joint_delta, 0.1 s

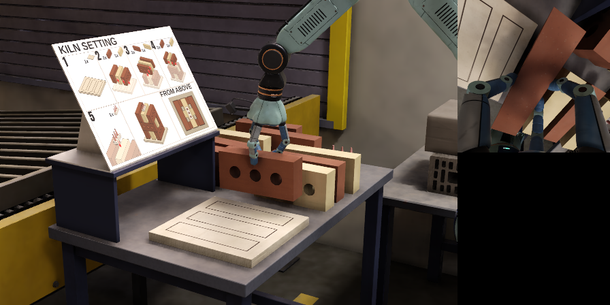R joints -20 27 98 -9 40 111, 492 176 139, 12 1 -99, 9 -100 0, 47, tips 0 -38 147, 22 21 144, -16 21 143. Torso joints 198. Base. Camera -408 1524 633, 57 -77 -29, -80 -60 0

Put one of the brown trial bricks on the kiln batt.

R455482488491535547485t500539483i493474492m510469488 B500500500
